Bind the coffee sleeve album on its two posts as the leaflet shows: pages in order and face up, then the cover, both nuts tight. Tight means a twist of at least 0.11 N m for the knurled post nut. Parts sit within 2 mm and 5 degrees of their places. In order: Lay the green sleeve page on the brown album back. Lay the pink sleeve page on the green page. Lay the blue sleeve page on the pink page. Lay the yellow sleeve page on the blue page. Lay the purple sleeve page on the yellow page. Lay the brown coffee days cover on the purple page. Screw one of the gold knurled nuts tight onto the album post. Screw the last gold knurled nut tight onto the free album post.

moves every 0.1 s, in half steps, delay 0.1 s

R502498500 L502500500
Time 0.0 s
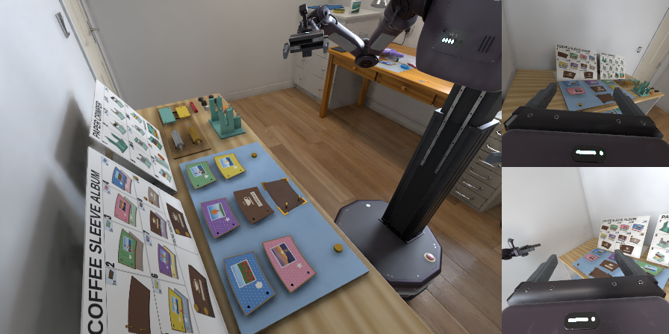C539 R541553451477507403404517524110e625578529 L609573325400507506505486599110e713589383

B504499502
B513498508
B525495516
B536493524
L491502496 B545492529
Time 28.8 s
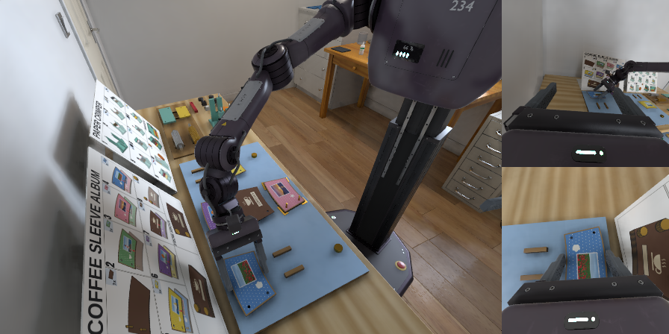C539 R495634315526578443409500458077e515551414 L590573297401507484484486598110e679588376

R502470505
R507460518
R515456535
R525464559500500500500
R533476580
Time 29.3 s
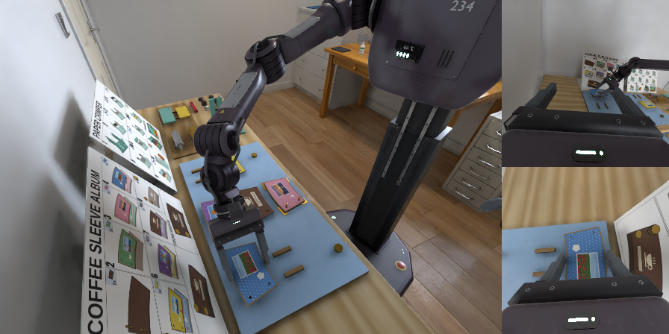C539 R497625320526578443409500459077e507550429 L590573297401507485484486598110e679588376

R537488595
R538494597503498499500
R541498596
R542498594
R541500596500500500500
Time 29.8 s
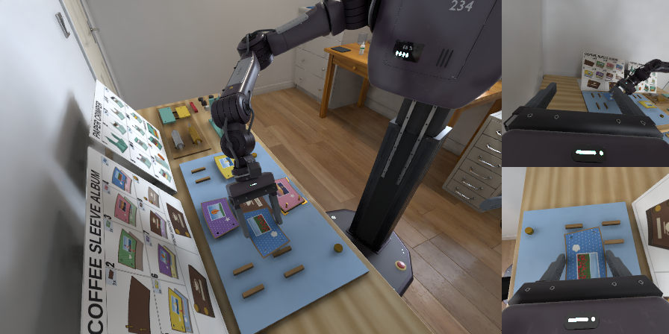C539 R508623345525579444409500459077e505550458 L590573297401507485484486598110e679588376

R540498598502500501500
R540498598
R539500596
R537504590500498500500
R533508580502498501500
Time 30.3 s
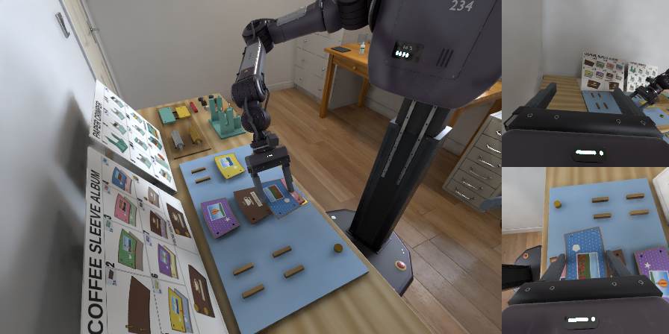C539 R518623372525580445409499459077e510544483 L590573297401507485484486598110e679588376

R524514556
R515520531
R507522514
R502520505
hold
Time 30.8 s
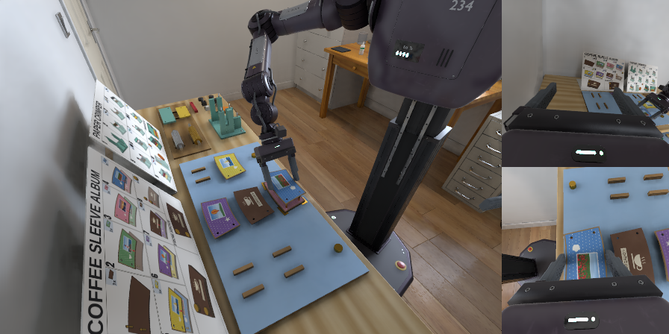C539 R522628383525580446409500458077e513543489 L590573297401507484484486598110e679589376

hold
R502498501
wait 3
R501498498
hold
hold
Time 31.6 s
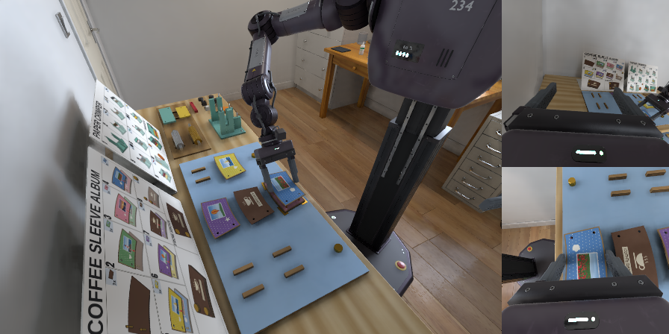C539 R522629382525580446409500458077e513543489 L590573297401507484484486598110e679588376

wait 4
R503500499
R503500497
R503502497
R503504499
R502506501
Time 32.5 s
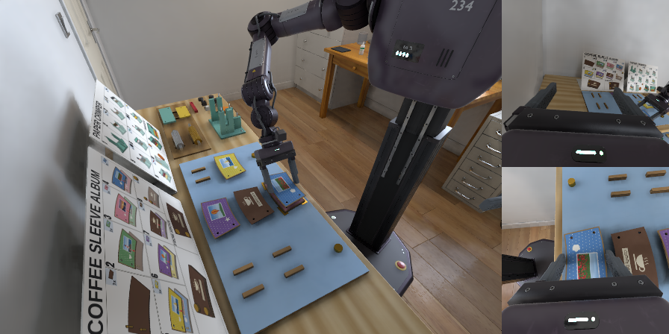C539 R523630382525580446409500458077e512544488 L590573297401507484484486598110e679588376

R501506503
R502506501
R502506501
R502506501
hold
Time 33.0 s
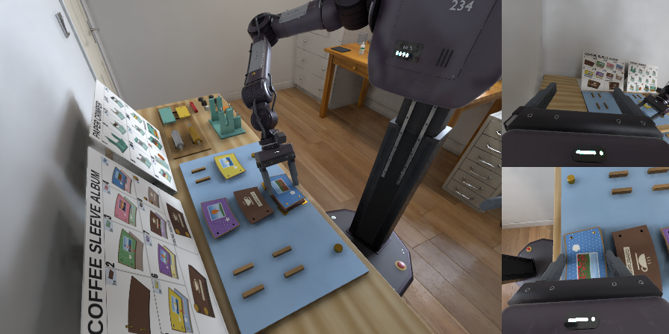C539 R523632382525580446409500458077e512544488 L590573297401507484484486598110e679588376

R502500501
R502500501
hold
R504500502
R502500501
R500502500
hold
R502504501
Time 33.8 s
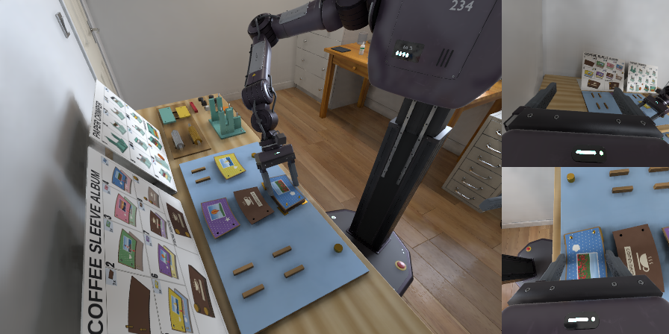C539 R523632382525580446409500458077e512545487 L590573297401507484484486598110e679588376

R502506501
R502506501
hold
hold
hold
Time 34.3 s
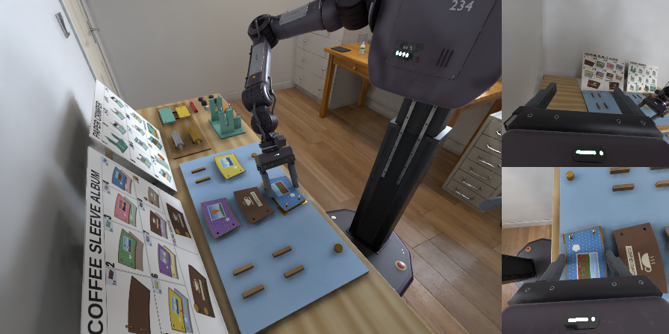C539 R523634382525580446409500458077e512545487 L590573297401507484484486598110e679588376

R502500501500500500517
hold
hold
R502498501
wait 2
R502490501
R502478501
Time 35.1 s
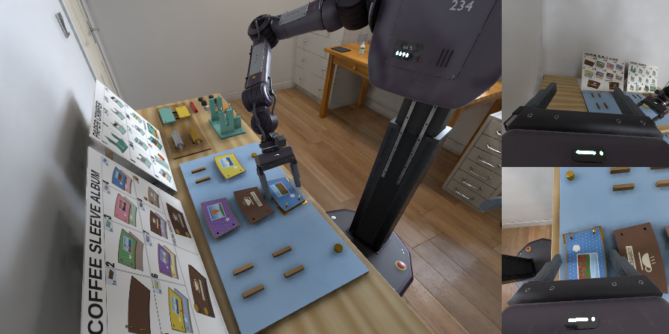C539 R523634382525580446409500458094e512545487 L590573297401507484484486598110e679588376

R497468503
R492460509
R475464522502500501500
R453474538504500502500
R433484554504500502500
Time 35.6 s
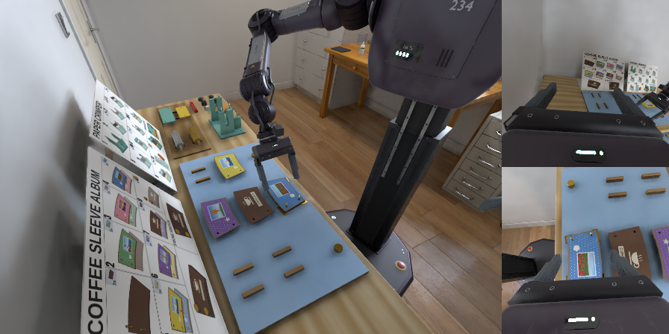C539 R518625385524581446409500458094e513539492 L590573297401507484484486598110e679588376

R421492562504500502500
R417496564506500502500
R417498566506500502500
R417498566506502502500
R419500565506502502500
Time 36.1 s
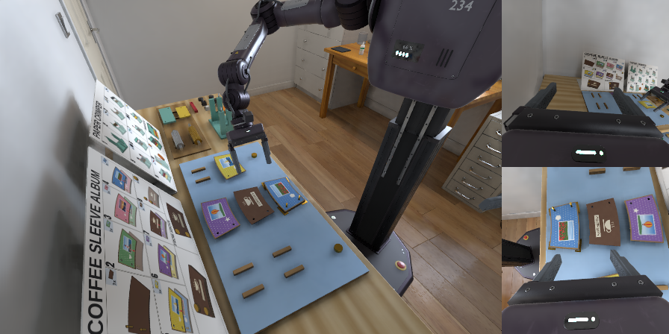C539 R496624403523583450409500458094e515534496 L589573297401507484484486598110e679588376

R426506560
R436512551504500502500
R456518536
R479522517
R498520506502500501500
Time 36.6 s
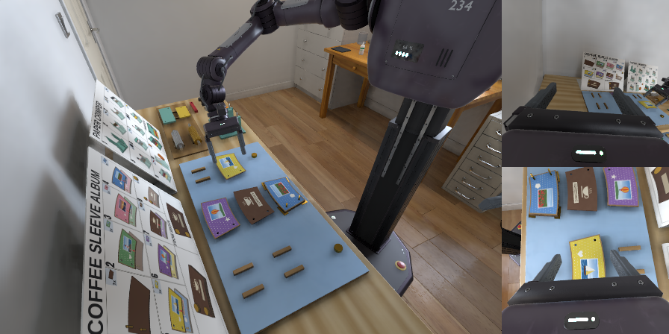C539 R479627416522585452409500459094e514535494 L589573297401508484484486598110e679588376

hold
hold
hold
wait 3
R503496499
hold
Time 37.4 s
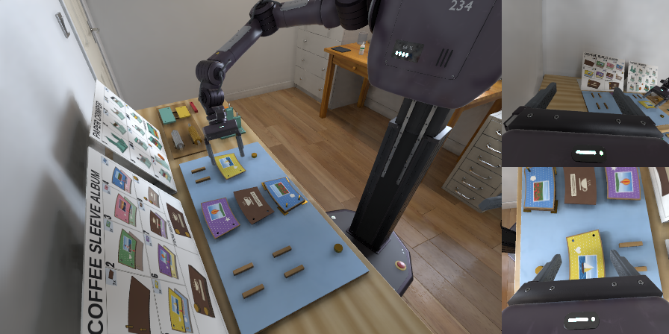C539 R478629416521585453409500459094e514535494 L589573297401507484484486598110e679588376

hold
hold
R503510499e494498493
R500522500
R500524500
R504522502
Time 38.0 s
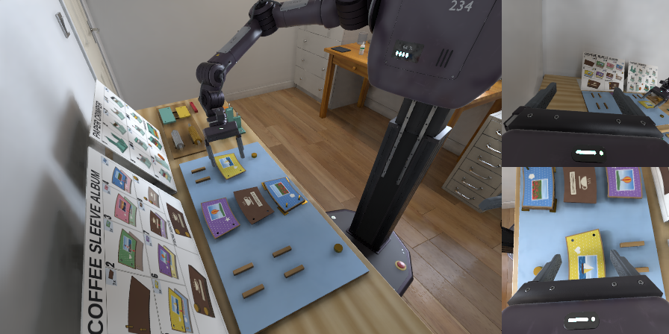C539 R478632416521585453409500459094e513536493 L589573297401507484484486598110e679589376

R504512500
hold
R500498500
R500498500499500502474
hold
hold
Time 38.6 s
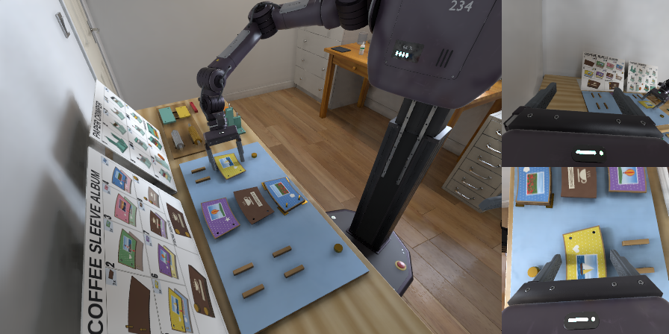C539 R478635416521585452409500459094e513537492 L589573297401507484484486598110e679589376

hold
hold
hold
hold
hold
R503486499
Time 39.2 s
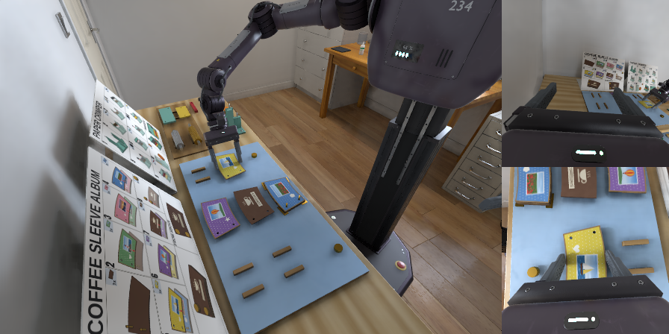C539 R478634416521585452409500459077e513537492 L589573297401507484484486598110e679589376

R505472498
R512462492
R524458484
R545462467503500499500
R564472454
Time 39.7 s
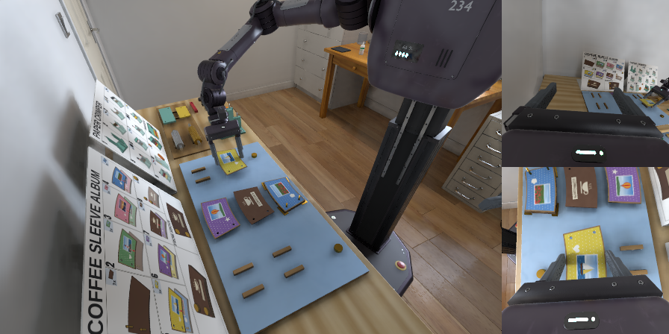C539 R482626414521586453409499459077e515533495 L589573297401507484484486598110e679589376

R575486443
R578494440
R579496438502498501500
R581496439
R580498441
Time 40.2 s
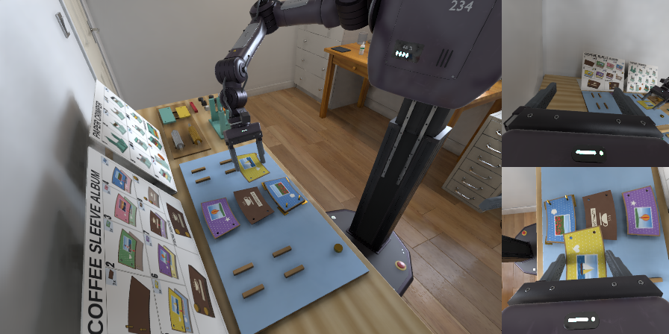C539 R502624397521586454409500459077e513536493 L590573297401507484484486598110e679589376

R580498441
R572502444501500503500
R562508453
R544516469
R524520484
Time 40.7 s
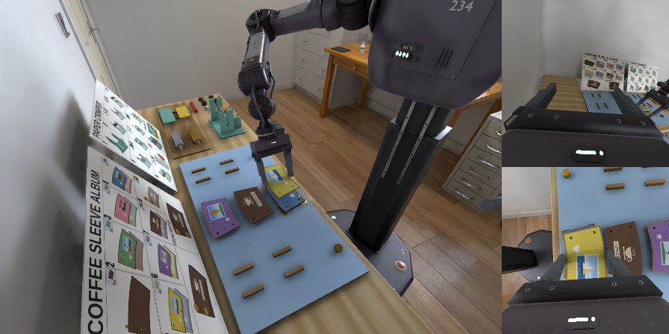C539 R521625383520587455409500459077e510543485 L590573297401507484484486598110e679589376

R511518496
R504516502
R502510501
hold
hold
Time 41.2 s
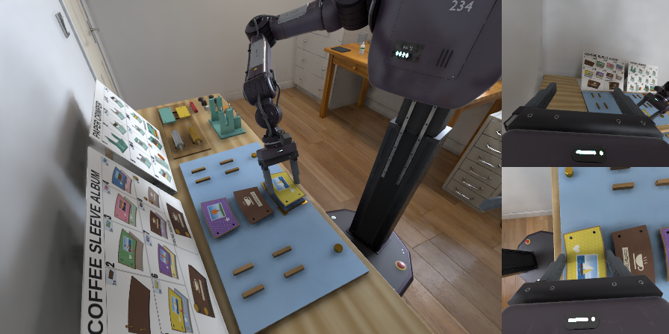C539 R523629381520587455409500459077e510545483 L590573297401507484484486598110e679589376

hold
hold
hold
R501498503
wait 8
R502502501500498500500
R502504501
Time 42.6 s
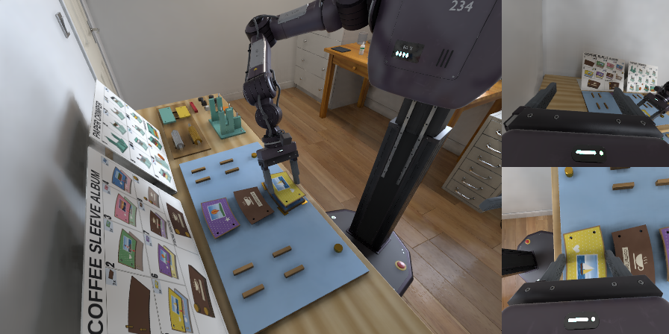C539 R523629382520587455409500458077e510545483 L590573297401507484484486598110e679589376

R502506501
R502508501
R502508501
R502506501
R502504501
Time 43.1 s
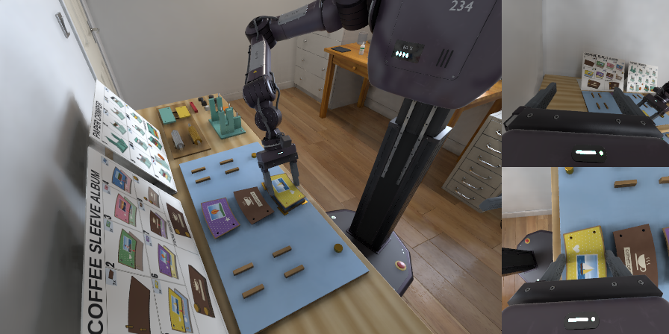C539 R523631381521587455409500458077e510546483 L590573297401507484484486598110e679589376

R499502502
R500502500
R503500499
R504502500
R503500503
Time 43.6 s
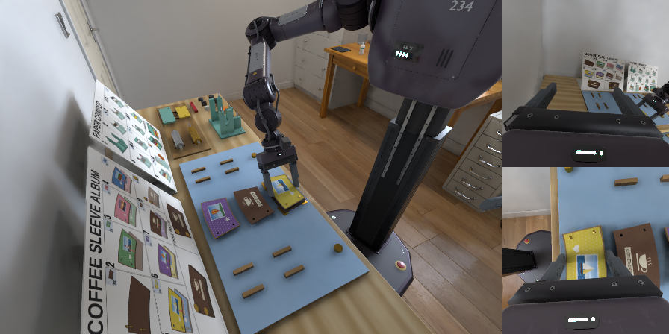C539 R523632381521587455409500458077e510546483 L590573297401507484484486598110e679589376

R501500503
R500500500
R501502498
R502504501
hold
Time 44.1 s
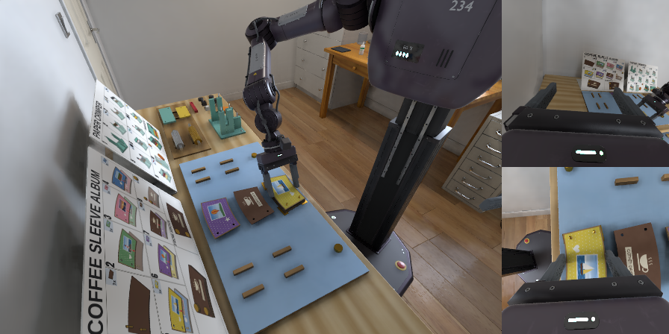C539 R523633381521587455409500458077e510547482 L590573297401507484484486598110e679589376

hold
hold
R502500501500500500517
hold
hold
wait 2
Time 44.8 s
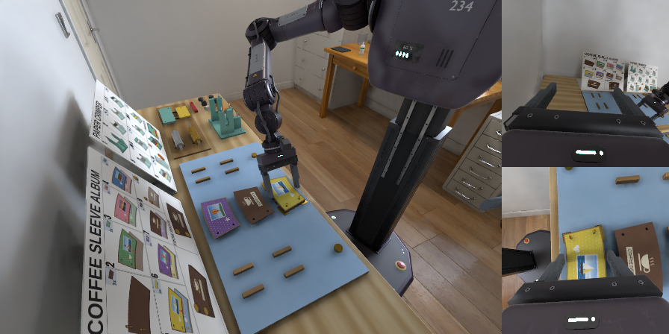C539 R523634381521587455409500458094e510547482 L590573297401507484484486598110e679589376

hold
R502490501
R502478501
R496468498
R491464496
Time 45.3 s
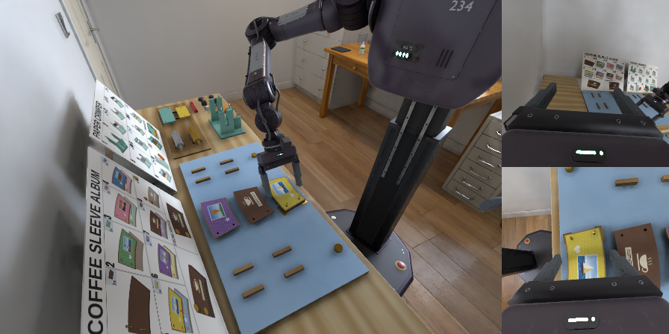C539 R523630381521587455409500458094e510545483 L590573297401507484484486598110e679589376

R474468489498500499500e491484492
R449474478496500498500
R427484466496500498500
R415492461494502498500
R408496460494502498500
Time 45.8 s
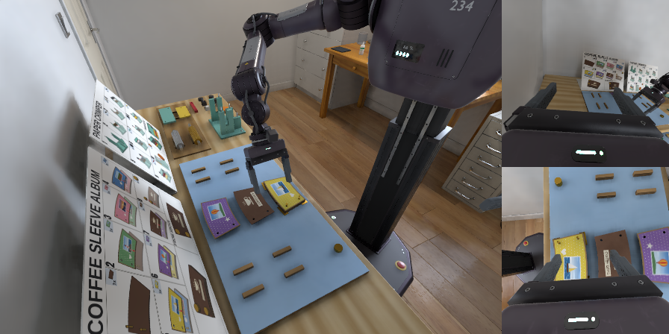C539 R509624375522586453409500458094e507544477 L590573297402507484484486598110e679589376

R408496460494500498500
R409496458494500498500
R409498458494502498500
R417504464494502499500
R432512471496500500500
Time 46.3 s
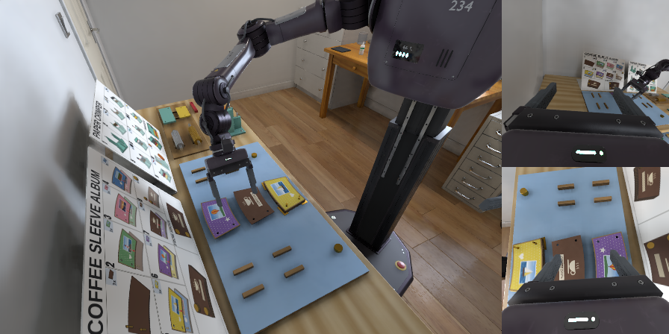C539 R484624364524582448409501459094e503545460 L589573297402507484484486598110e679589376

R454518480
R478520490
R494518499
hold
hold
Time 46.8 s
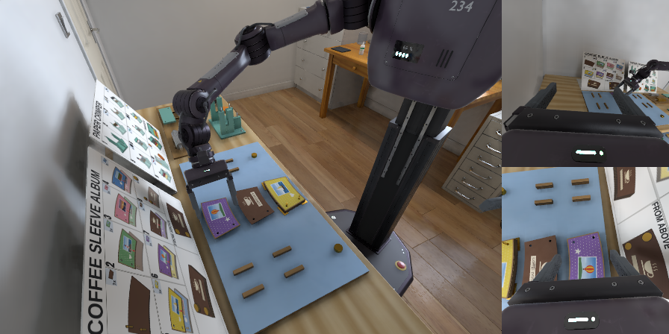C539 R475629360524581447409500459094e503546452 L590573297401507484484486598110e679589376

hold
hold
R502510501498502499500
R503522503
R503524503
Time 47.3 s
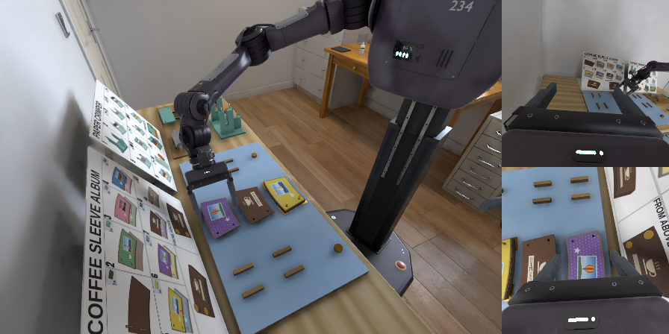C539 R475631360524581446409500459094e503548452 L590573297401507484484486598110e679589376

R502520501
R502512501
hold
R502498501
R502498501500500500474
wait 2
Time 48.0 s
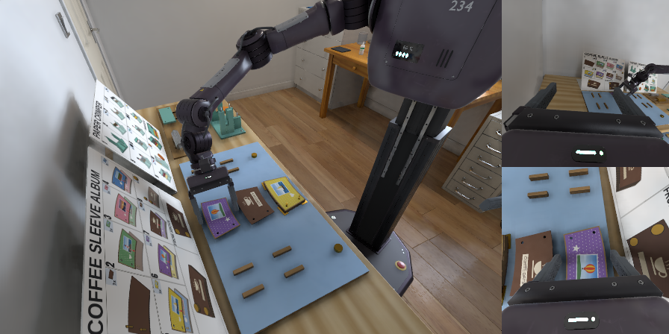C539 R475634360524581446409500459094e504549450 L590573297401507484484486598110e679589376

hold
hold
hold
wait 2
R502484501
R506468502
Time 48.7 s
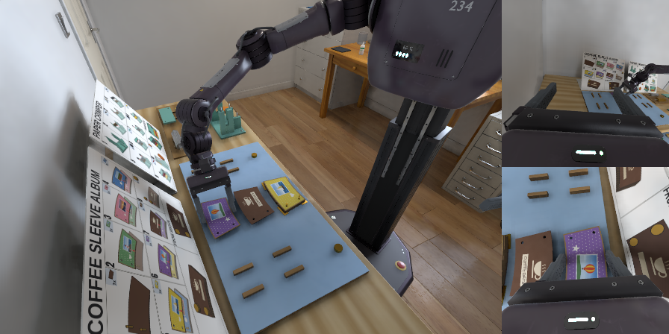C539 R475634360524581447409500459077e504548451 L590573297401507484484486598110e679589376

R518458510
R534456517
R560464528
R582478538502500501500
R595490543
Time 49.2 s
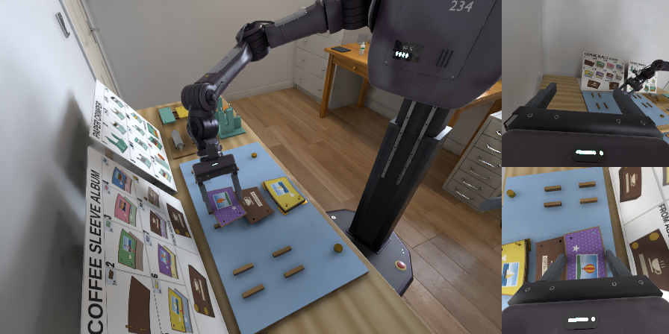C539 R485624365523581447409500460077e504546467 L590573297401507485484486598110e679589376

R599494543
R601496544502498501500
R598498545
R593502542
R584508538503500499500
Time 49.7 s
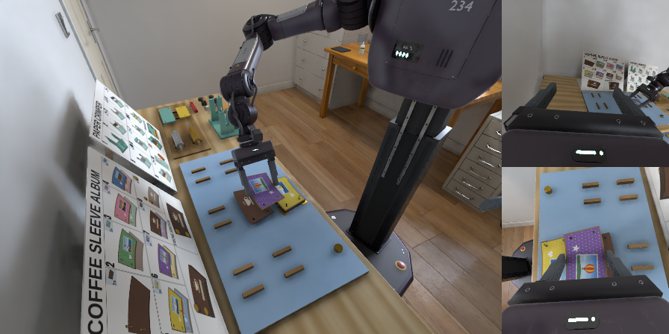C539 R511623377523582448409499459077e510543484 L590573297401507485484486598110e679589376

R562514529
R537520516
R517522507
R506520502
hold
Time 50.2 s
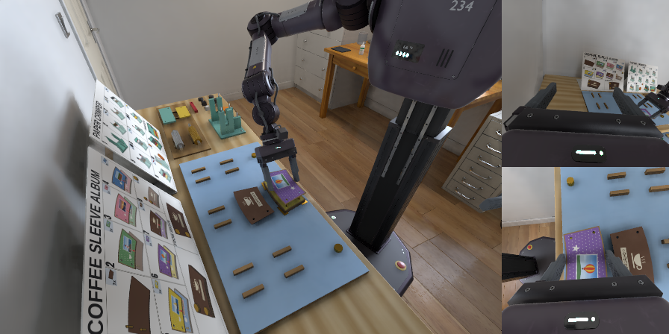C539 R523628382523583449409500459077e512544487 L590573297401507484484486598110e679589376

R502502501
hold
hold
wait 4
R503500499
R503502499
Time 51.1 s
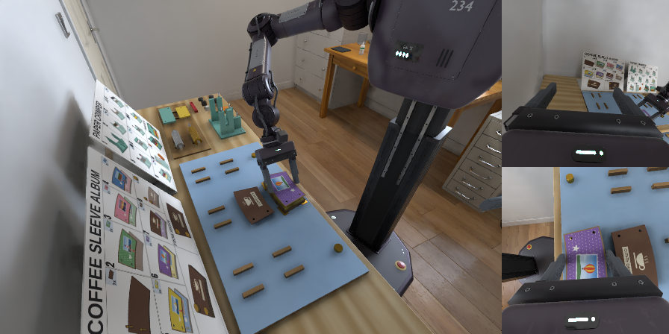C539 R523629382523583449409500459077e512544487 L590573297401507484484486598110e679589376

R502506501
R502508501
R502510501
R500508500
R499504502
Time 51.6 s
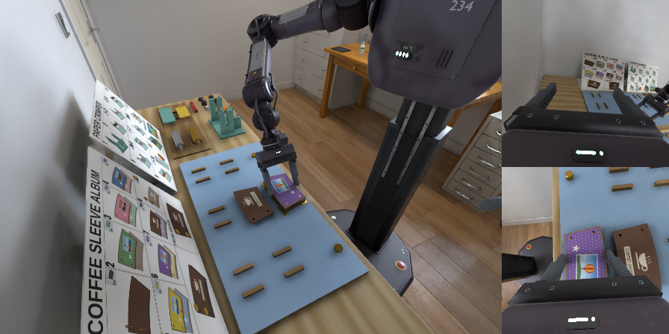C539 R523632382523583449409500459077e512545486 L590573297401507484484486598110e679589376

R502502501
R504502500
hold
R504502502
hold
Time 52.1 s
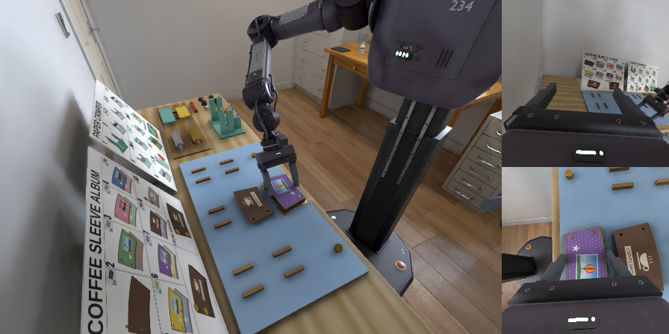C539 R523632382523583449409500459077e512546486 L590573297401507484484486598110e679589376

R500500500
hold
R502500501
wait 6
R502498501500500500517
hold
hold
hold
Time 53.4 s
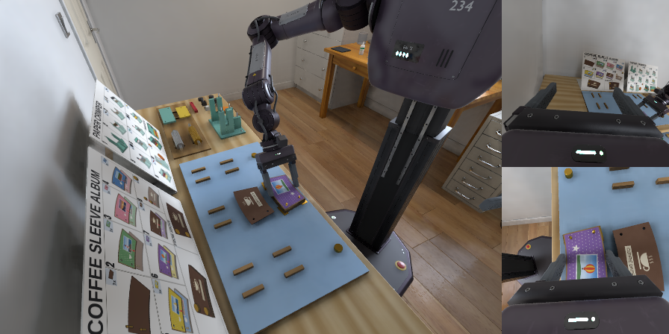C539 R523633382523583449409500459077e512546486 L590573297401507484484486598110e679589376

hold
hold
R502494501
R502482501
R498472499
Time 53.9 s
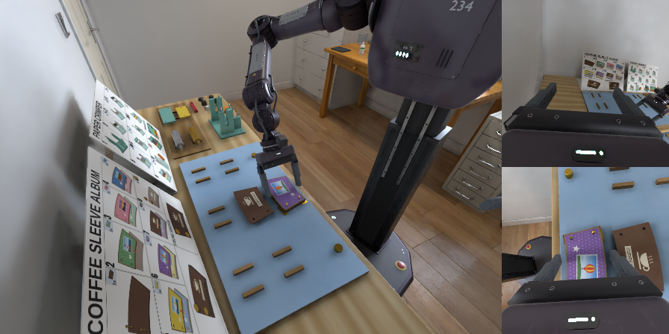C539 R523632382523583449409500459094e512545486 L590573297401507484484486598110e679589376

R493466497
R478468490
R456474481
R435484469
R423494462
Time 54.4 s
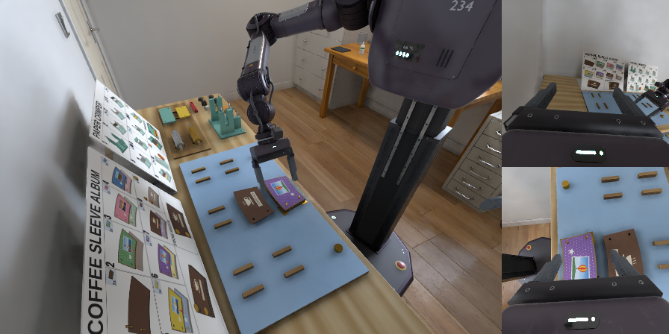C539 R515624378523583449409500459094e510544483 L590573297401507484484486598110e679589376

R426502466
R440510472
R461518483
R483522493499500502500e495504481
R496516498
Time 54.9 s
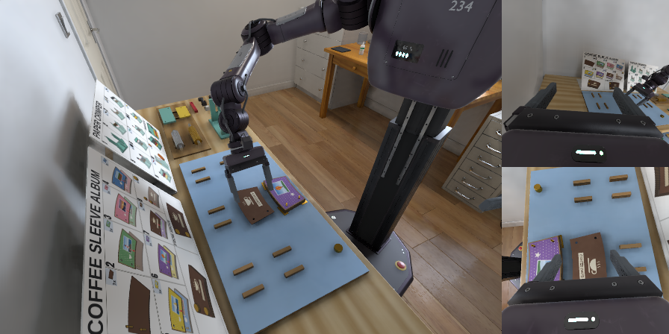C539 R499627371523583449409501459094e507547473 L589573297401507484484486598110e679588376

hold
hold
R502500501
hold
hold
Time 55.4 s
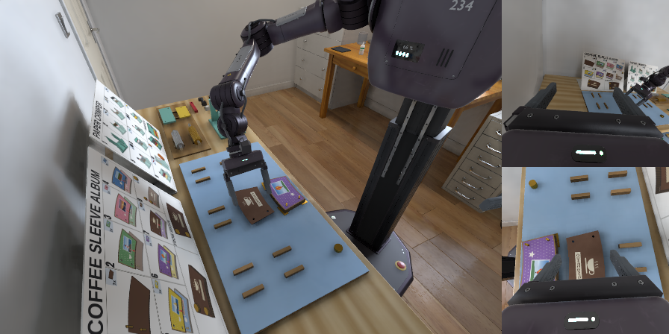C539 R499629371523583449409500459094e507547473 L590573297401507484484486598110e679588376

R501508503
R501520503
R502524501
R502520501
R502512501
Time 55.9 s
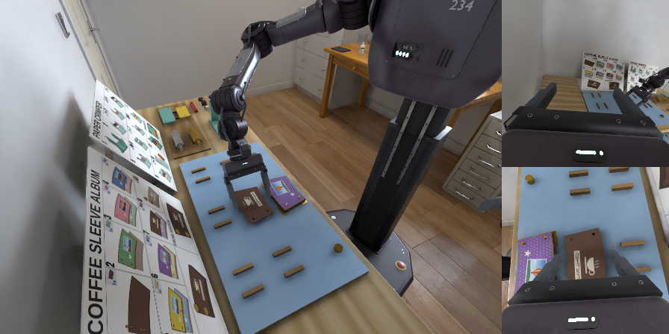C539 R499633371523583449409500459094e507549472 L590573297401507484484486598110e679588376

R502502501
R502498501
R502498501500500500474
hold
hold
hold
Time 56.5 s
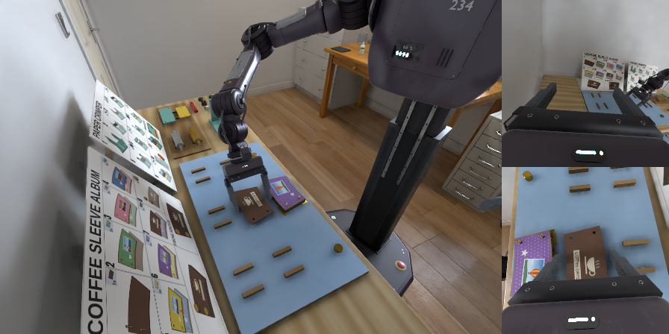C539 R499634371523583449409500459094e507549472 L590573297401507484484486598110e679588376

hold
hold
hold
hold
R502484501
R504470502
